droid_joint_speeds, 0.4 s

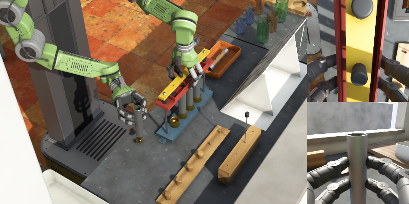R joints -33 -38 37 70 61 74 1, 470 -214 846, 87 -49 -5, -49 -87 1, 20, tips 18 -18 146, 18 18 146, -18 17 146, -18 -18 146. L joints -24 7 66 27 136 125 -21, 539 -6 893, -1 0 -100, 100 -1 -1, 50, tips 18 33 146, 18 -33 146, -18 -33 147, -18 33 146. Torso joints 718. Base. Camera 1269 -1147 2147, -43 56 -71, 82 56 -6

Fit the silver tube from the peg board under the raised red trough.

[-0.31, -0.17, -0.08, 0.16, -0.16, -0.64, 0.47, 0.96, 0.000, 0.000, 0.000, 0.000, 0.000, 0.000, 0.000, 0.000, 0.000, 0.000, 0.000, 0.000, 0.00, 0.01, 0.14, -0.05, -0.10, 0.16, -0.10, 0.72, 0.000, 0.000, 0.000, 0.000, 0.000, 0.000, 0.000, 0.000, 0.000, 0.000, 0.000, 0.000, 0.000, 0.000, 0.000, 0.000]
